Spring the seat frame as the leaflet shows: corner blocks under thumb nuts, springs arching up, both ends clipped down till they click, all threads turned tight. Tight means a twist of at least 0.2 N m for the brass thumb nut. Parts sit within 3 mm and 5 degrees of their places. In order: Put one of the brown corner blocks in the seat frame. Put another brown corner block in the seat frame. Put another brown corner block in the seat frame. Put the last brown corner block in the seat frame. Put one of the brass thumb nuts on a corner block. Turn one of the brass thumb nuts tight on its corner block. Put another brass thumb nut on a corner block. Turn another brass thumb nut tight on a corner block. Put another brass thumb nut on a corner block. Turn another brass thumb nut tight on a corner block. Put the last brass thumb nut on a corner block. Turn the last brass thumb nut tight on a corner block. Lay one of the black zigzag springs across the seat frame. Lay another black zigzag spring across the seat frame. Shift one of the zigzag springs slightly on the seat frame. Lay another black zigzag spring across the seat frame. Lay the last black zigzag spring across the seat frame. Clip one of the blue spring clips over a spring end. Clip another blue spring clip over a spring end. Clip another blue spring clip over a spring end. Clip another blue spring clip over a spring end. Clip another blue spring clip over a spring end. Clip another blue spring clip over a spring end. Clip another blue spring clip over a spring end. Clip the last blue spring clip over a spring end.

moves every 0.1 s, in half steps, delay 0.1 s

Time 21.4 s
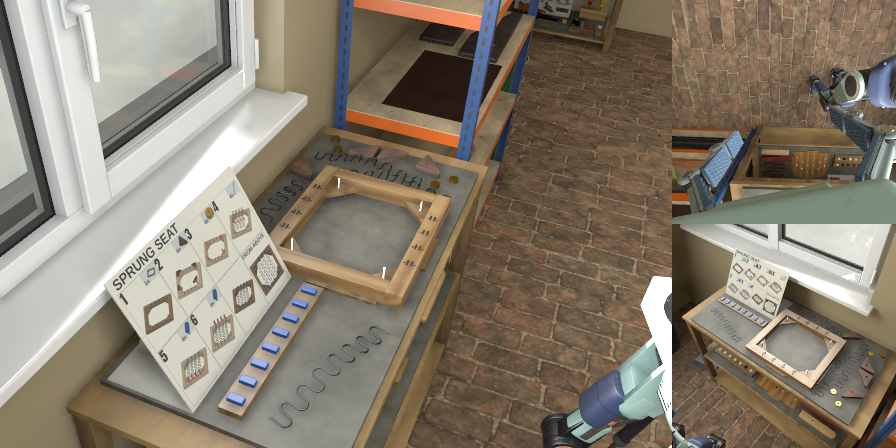C537 R722698566500600500491500400138e687591493

hold
B504498497
B513494490
B524489480
B536483471
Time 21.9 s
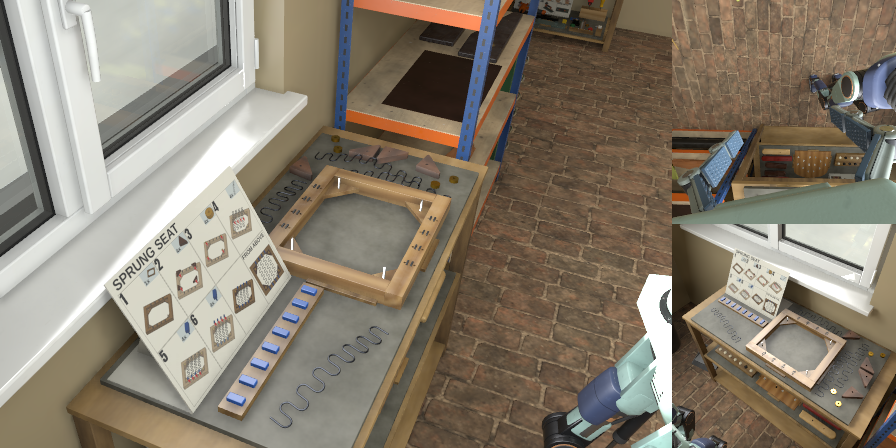C537 R721698567500600500489500401138e685591495

B545478464
B552475459
B554474456
B554473456
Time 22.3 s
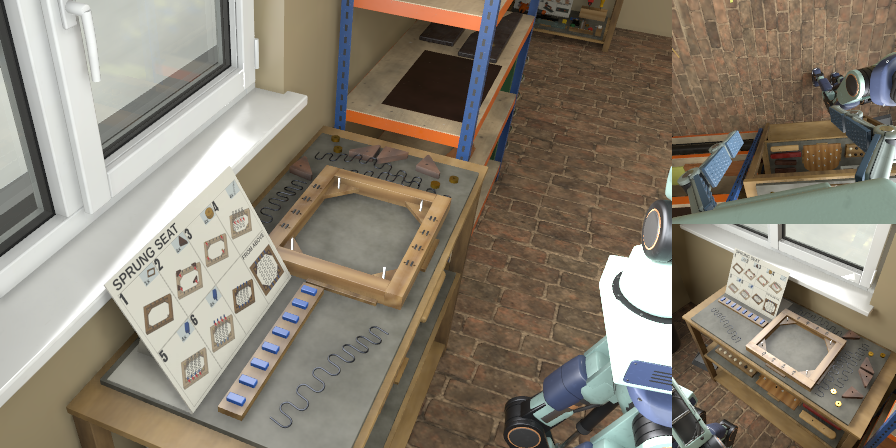C537 R714698575500600500478500402138e671591506

B552474458
B548477461
B539481468
B529486476
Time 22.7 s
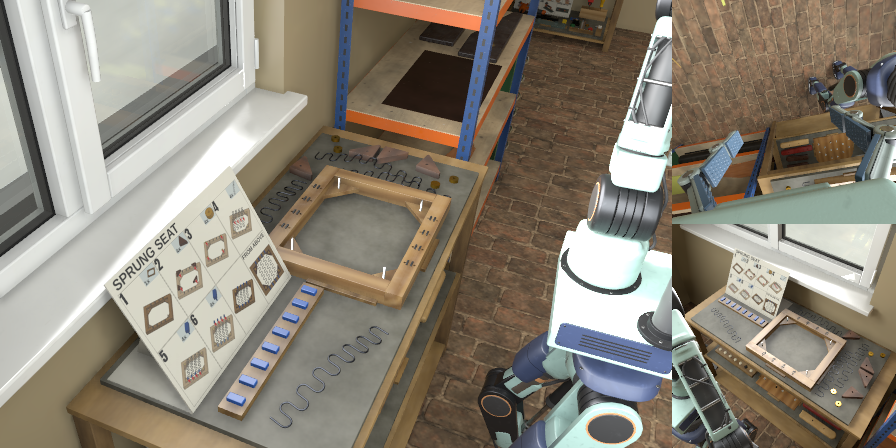C537 R707698585500600500466500406138e655591522

B516492486
hold
hold
hold
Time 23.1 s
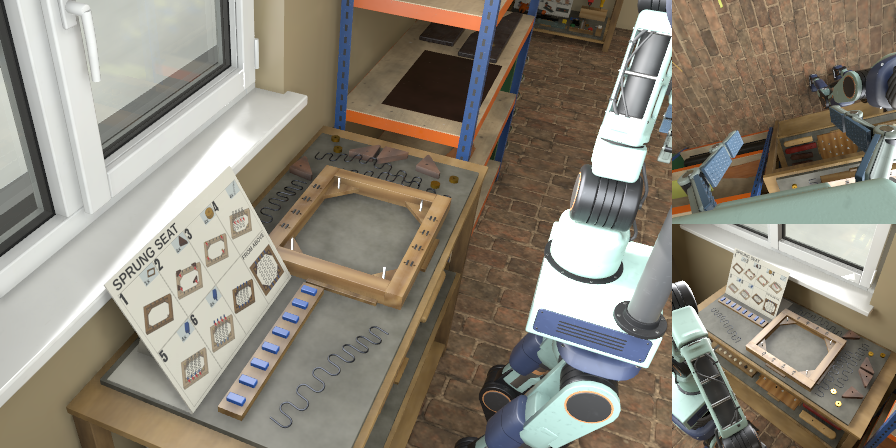C537 R706698587500600500463500407138e650591529

hold
hold
hold
R490506508500504500460
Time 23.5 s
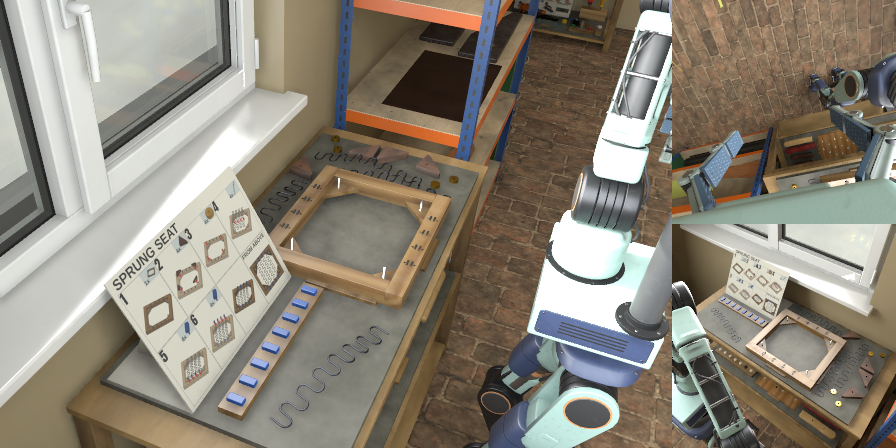C537 R706698587500600500463500407138e651591528

R475512516500508500460
R453522531500512500460
R433530543500518500460
R421536552500522500460
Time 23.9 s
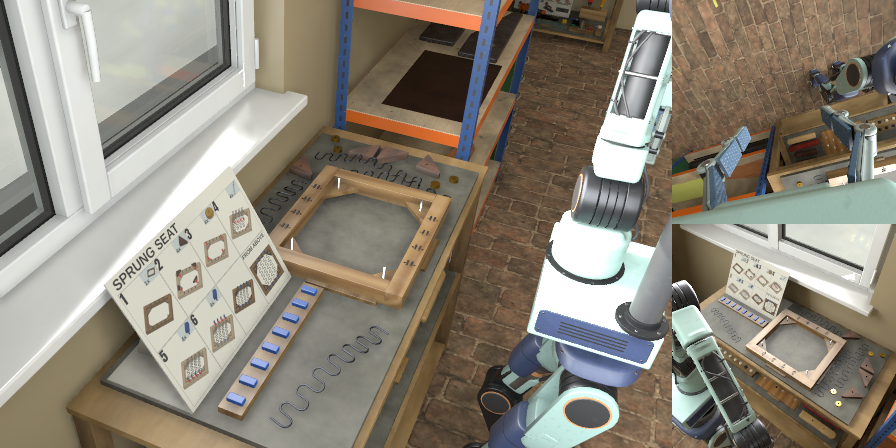C537 R696702593500600500454500411103e648592531

R416538555500522500468
R416540555500522500500
R413540556502524500500
R413538556502524500500
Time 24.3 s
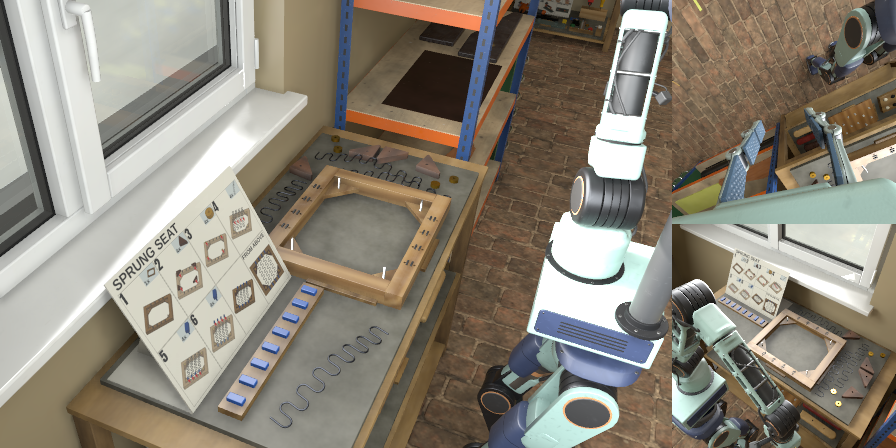C537 R680710604501600499441500419072e644594537

R415538557500524500500
R415540559501524502500
R416540555501522502500
R414538554502524500500
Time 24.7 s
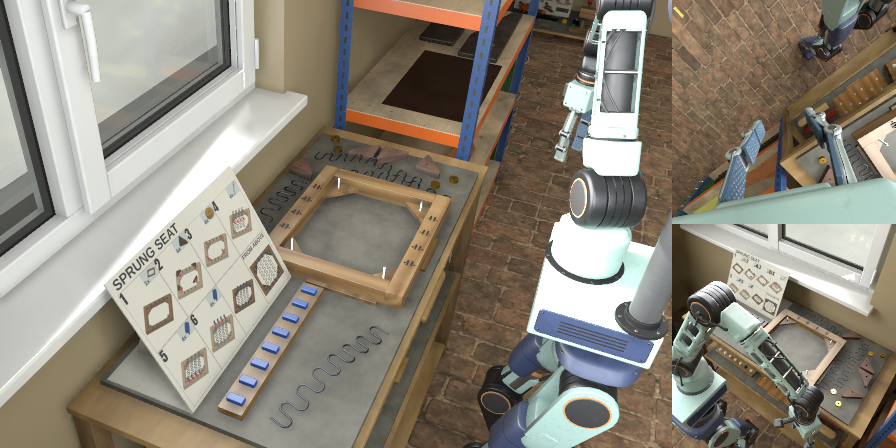C537 R661719617500600499427500432072e638599546

R413538556502524500500
R415538557500522500500
R415540557500522500500
R415540557502524500500
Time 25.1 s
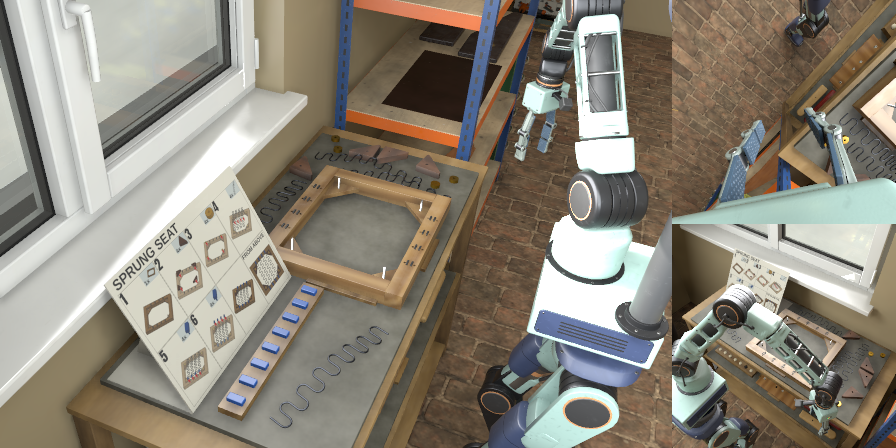C537 R639728630501600499415500448072e627609559

R413540556502524500500
R413538556502524500500
R413538556502522500500
R412538554502520500500
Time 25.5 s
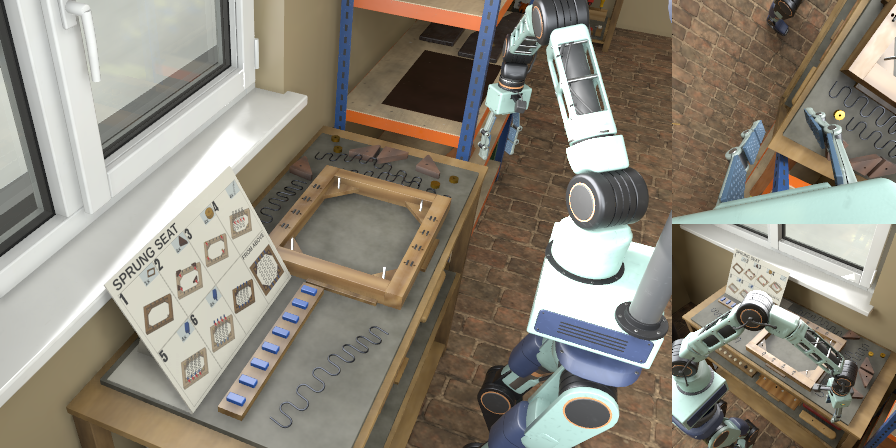C537 R622736641501600499407500463072e619618566

R412538552502518500500
R411538550503514503500
R411536548503510503500
R415532542502506500500
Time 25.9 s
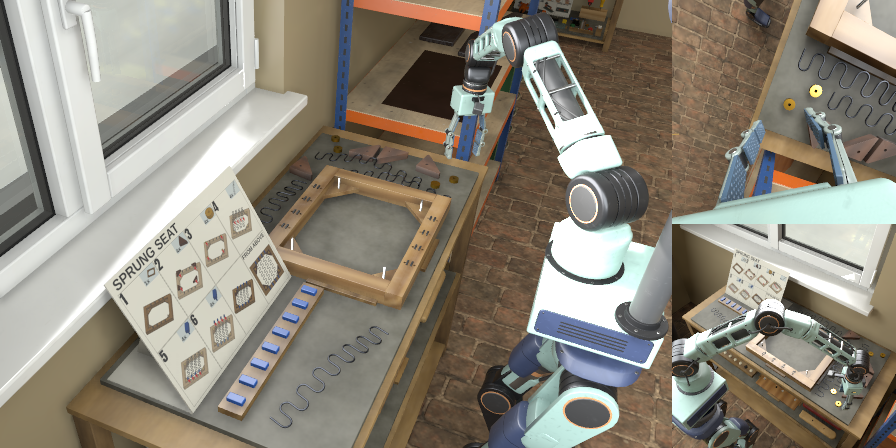C537 R600746654500600499403500475072e607636575

R418530537
R440524526
R465514516
R485504509
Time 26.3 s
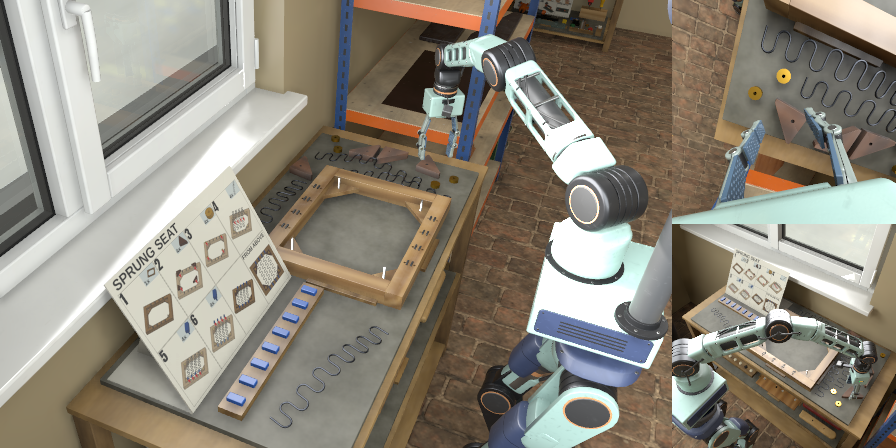C537 R587751659501600499403501476072e603648579

hold
hold
R500500500
hold
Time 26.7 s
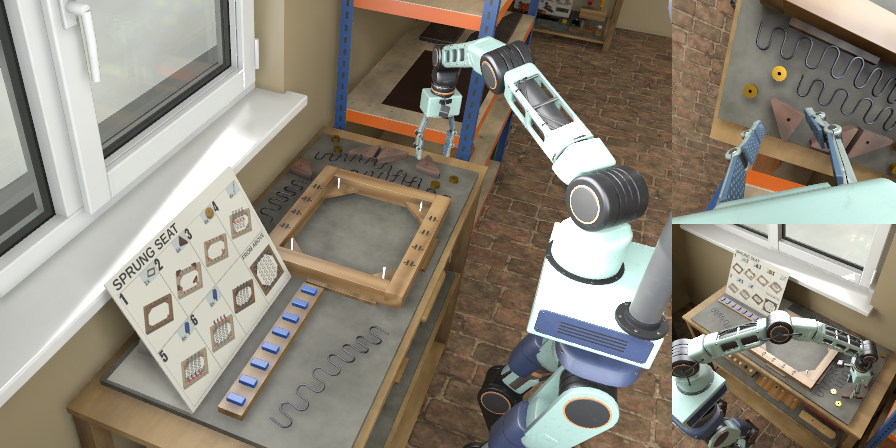C537 R586751660500600500403500476072e603650579

R495508503500502500500
R492516508500504500500
R488524514500504500500
R487530517500504500500
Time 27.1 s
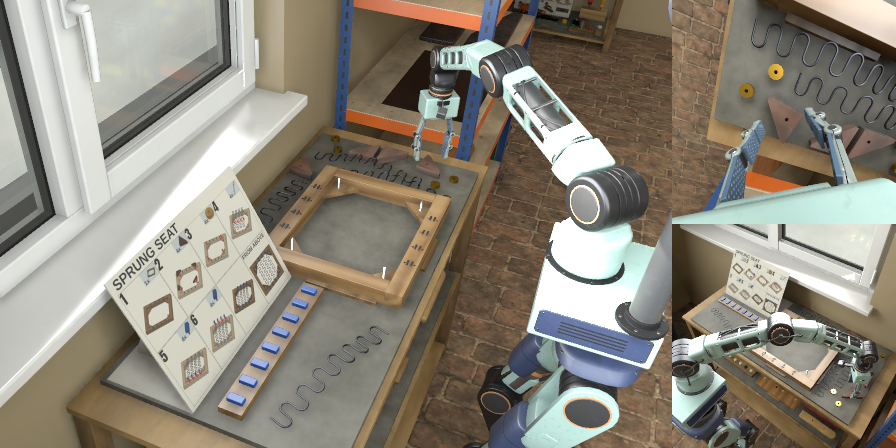C537 R585753661500600500402500478072e602652580

R489530512
R494528507502502500500
R497520503
R500518500
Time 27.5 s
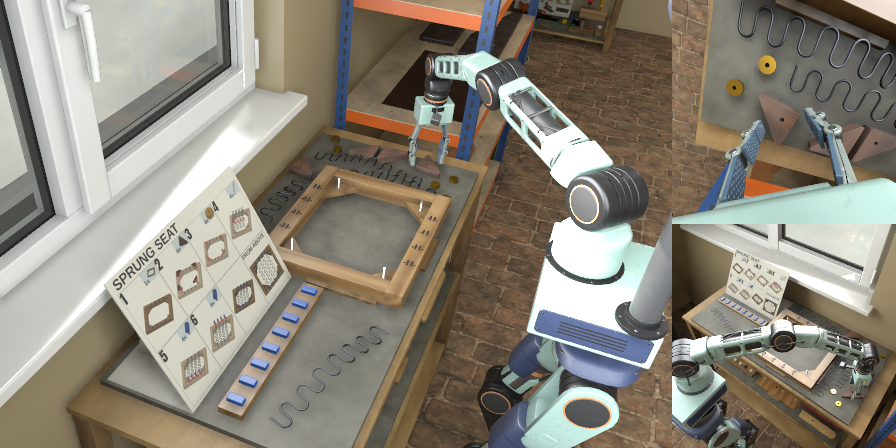C537 R583759663500600500402500480072e603661582

R500510500
hold
hold
R500500500500500500476
hold
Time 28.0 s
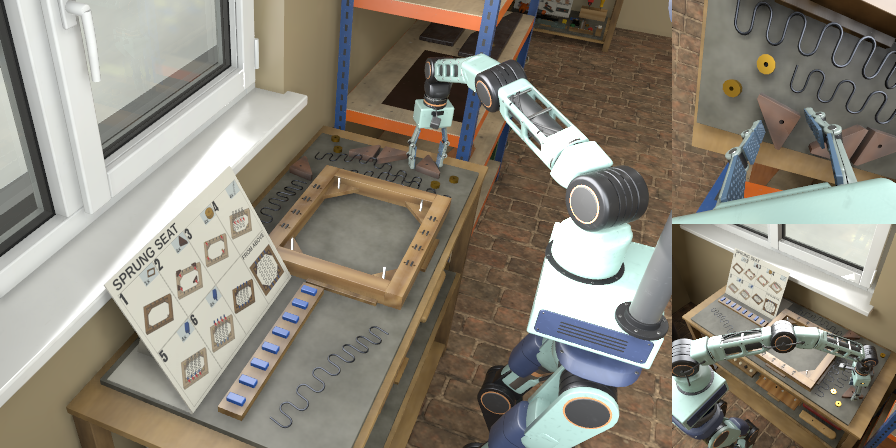C537 R583761663500600500402500480072e603662582

hold
hold
hold
hold
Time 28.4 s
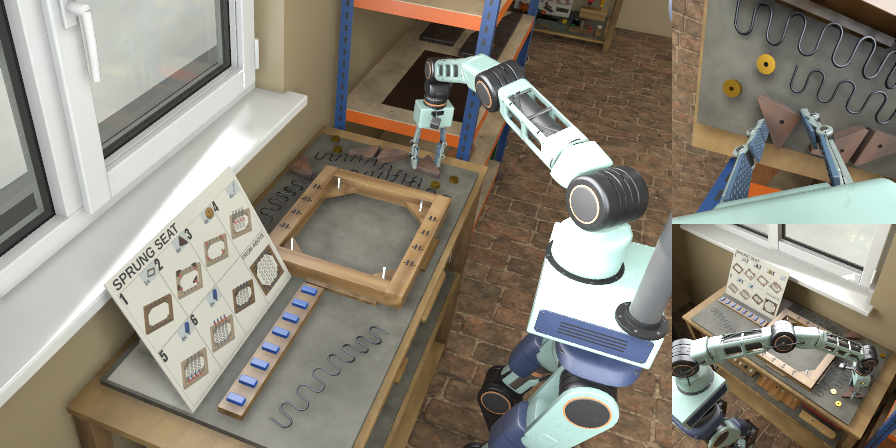C537 R583761663500600500402500480057e603662582

hold
hold
R500486500
R498470500
R492446492
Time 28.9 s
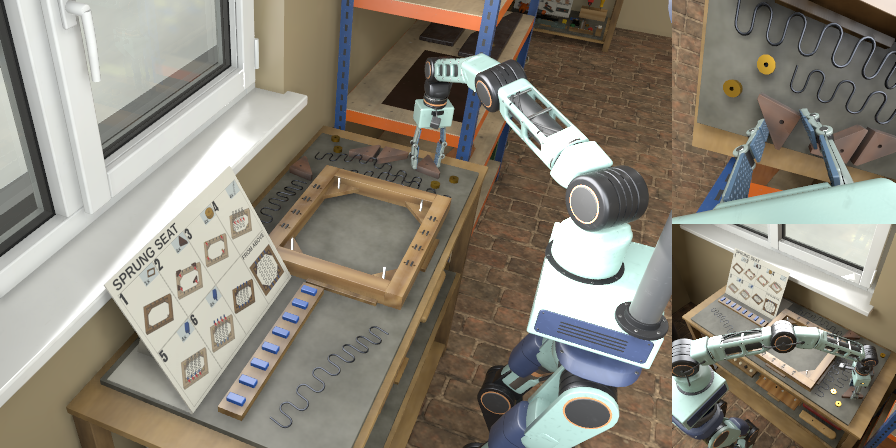C537 R583760663500600500402500480056e603661582

R485430480
R467428459498498500500
R452444438498496500500
R440468427498496500500
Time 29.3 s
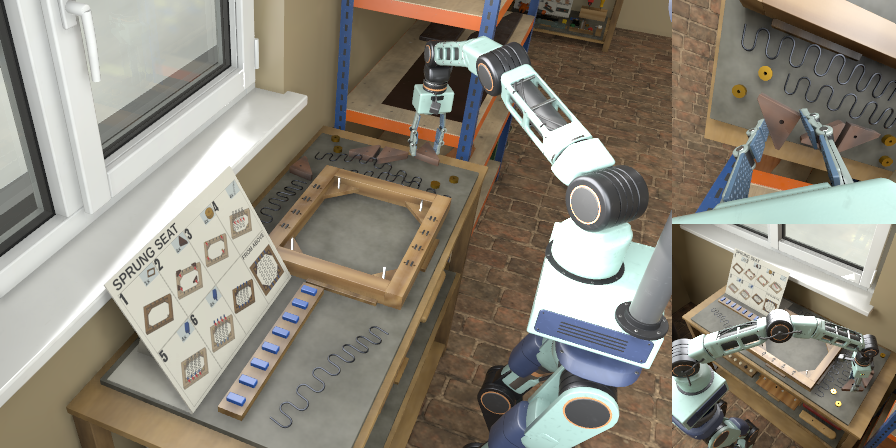C537 R579747659500600501402500480056e600648577

R437486424498496500500
R433496421498496500500e456458447
R433496421500496500500
R435496422500496500500
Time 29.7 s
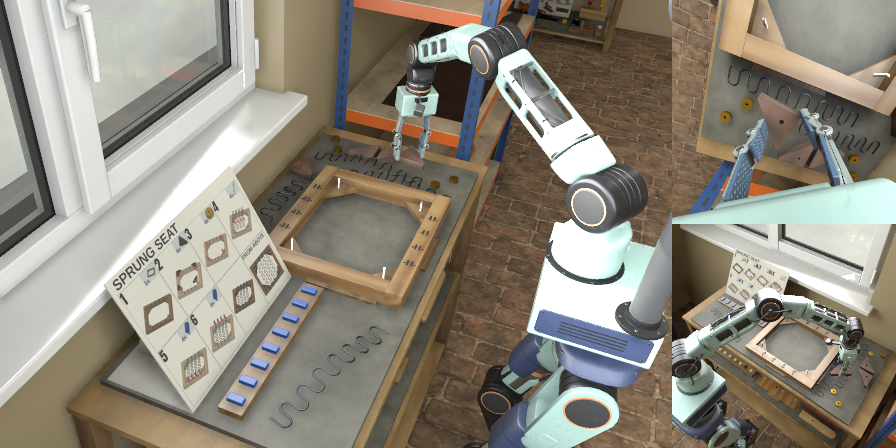C537 R563742640500600500403500476056e589633563

R435496422498496500500
R433496421498496500500
R433496421500496500500
R434496419498496500500
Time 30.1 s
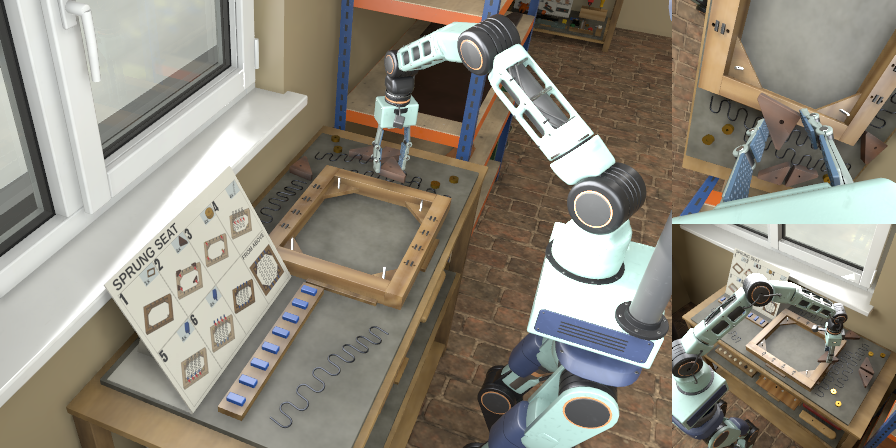C537 R551742625500600501404500473056e584628555

R432496421498496500500
R433498421498496500500
R433498421500496502500
R435496422500496502500
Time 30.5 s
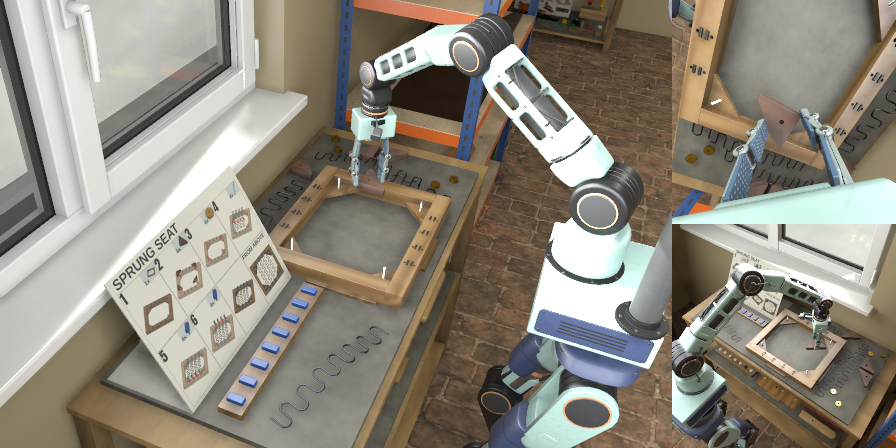C537 R536741607500600500404500470056e578625544

R435496422500496500500
R435496422500496500500
R434496419500496500500
R433496421498496500500
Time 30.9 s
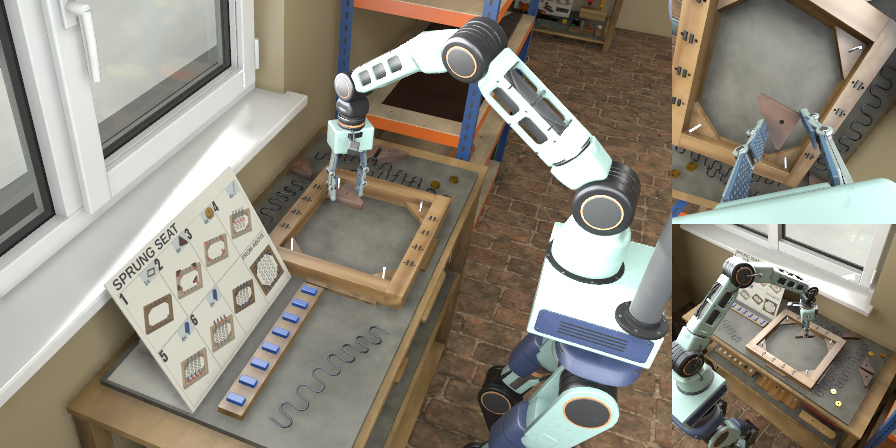C537 R521740589500600500405500468056e573623534

R433498421498496500500
R433498421500496502500
R433498421500496502500
R438502426500496500500
